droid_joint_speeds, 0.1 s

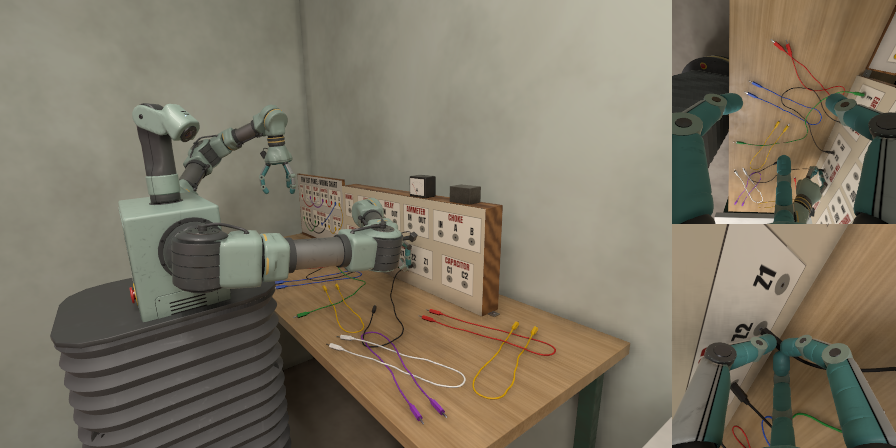R joints 82 11 -82 77 80 -97 -82, 680 -21 902, 56 -1 -83, -83 2 -56, 6, tips 0 -18 147, 8 0 142, -7 1 142. L joints 132 54 -102 96 -121 140 31, 443 344 1150, 6 5 -100, 74 66 7, 95, tips 0 56 146, 48 -27 146, -48 -28 147. Torso joints 301. Base. Camera -70 -883 1330, 49 84 -24, 85 -52 -6

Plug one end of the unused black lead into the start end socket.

[0.00, -0.03, 0.02, -0.14, -0.02, 0.07, -0.12, 0.98, 0.000, 0.000, 0.000, 0.000, 0.000, 0.000, 0.000, 0.000, 0.000, -0.01, -0.01, 0.00, -0.01, 0.00, 0.00, 0.00, 0.33, 0.000, 0.000, 0.000, 0.000, 0.000, 0.000, 0.000, 0.000, 0.000, 0.000, 0.000, 0.000, 0.00]
